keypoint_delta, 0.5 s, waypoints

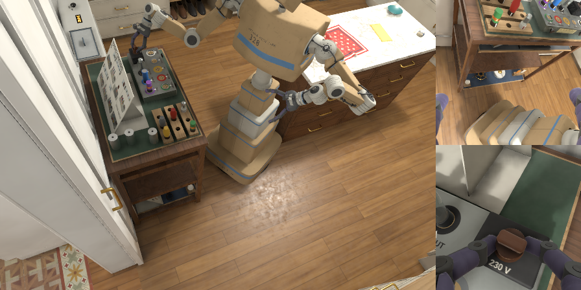R -373 1208 1375, -43 79 -45, -73 0 69, 23, tips 0 -18 145, 0 22 146. L 336 1076 894, -70 67 24, -13 -44 89, 126, tips 0 75 146, 0 -74 147. Base. Camera 2224, 7 85 52, 100 -8 0

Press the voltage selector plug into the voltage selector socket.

R501509499489501510510501490t500531483i500452468 L500500499500500501500501502 B500500500
